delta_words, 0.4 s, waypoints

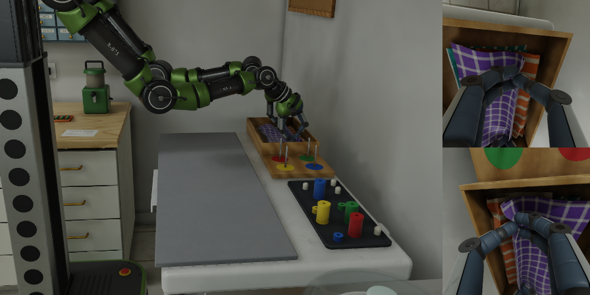R 256 455 1386, 23 97 3, -97 23 -12, 0, tips 0 -6 141, 12 6 144, -12 7 144. L 238 454 1567, 24 97 3, 96 -24 12, 0, tips 0 3 140, 12 -6 144, -12 -6 144. Base. Camera 513, 1 34 94, 100 -2 0

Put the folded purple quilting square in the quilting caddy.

R right 2 down 5 near 1 tipaway 0t500523486i500481489m500480489 L right 1 down 5 away 1 tipaway 0t500478486i500520489m500519490 B500500500
